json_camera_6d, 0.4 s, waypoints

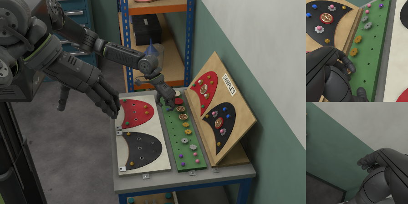R -118 9 620, 2 80 60, 100 1 -5, 81, tips 13 -10 103, 18 89 104, 3 90 105, -11 90 102, -24 88 86. L 52 28 1430, 2 80 60, -78 -36 51, 19, tips 13 -18 90, 14 -61 91, 6 -36 62, -9 -34 55, -18 -33 50. Base. Camera 923, -2 -80 -60
{"right": {"position": [-0.118, 0.009, 0.620], "rotation": [0.050, -0.604, 0.795, 0.999, 0.014, -0.053], "gripper": 0.081, "thumb": [0.013, -0.010, 0.103], "index": [0.018, 0.089, 0.104], "middle": [0.003, 0.090, 0.105], "ring": [-0.011, 0.090, 0.102], "little": [-0.024, 0.088, 0.086]}, "left": {"position": [0.052, 0.028, 1.430], "rotation": [-0.620, 0.478, -0.622, -0.784, -0.360, 0.506], "gripper": 0.019, "thumb": [0.013, -0.018, 0.090], "index": [0.014, -0.061, 0.091], "middle": [0.006, -0.036, 0.062], "ring": [-0.009, -0.034, 0.055], "little": [-0.018, -0.033, 0.050]}, "base": [0.000, 0.000, 0.000]}

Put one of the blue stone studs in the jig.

{"right": {"position": [-0.118, 0.008, 0.620], "rotation": [0.050, -0.604, 0.795, 0.999, 0.014, -0.052], "gripper": 0.081, "thumb": [0.013, -0.010, 0.103], "index": [0.018, 0.089, 0.104], "middle": [0.003, 0.090, 0.105], "ring": [-0.011, 0.090, 0.102], "little": [-0.024, 0.088, 0.086]}, "left": {"position": [0.069, 0.026, 1.474], "rotation": [-0.605, 0.490, -0.628, -0.796, -0.349, 0.495], "gripper": 0.019, "thumb": [0.014, -0.017, 0.091], "index": [0.014, -0.061, 0.091], "middle": [0.006, -0.036, 0.062], "ring": [-0.009, -0.034, 0.056], "little": [-0.018, -0.033, 0.050]}, "base": [0.000, 0.000, 0.000]}
